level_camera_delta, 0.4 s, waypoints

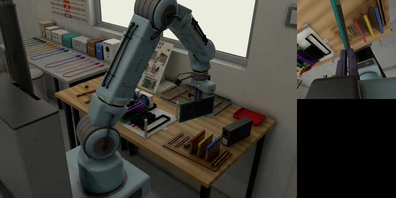R 199 527 1022, 0 100 -1, 47 -1 -88, 3. Base. Camera 742, 0 46 89, 100 0 0

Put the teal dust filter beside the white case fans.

R424502619501556500497
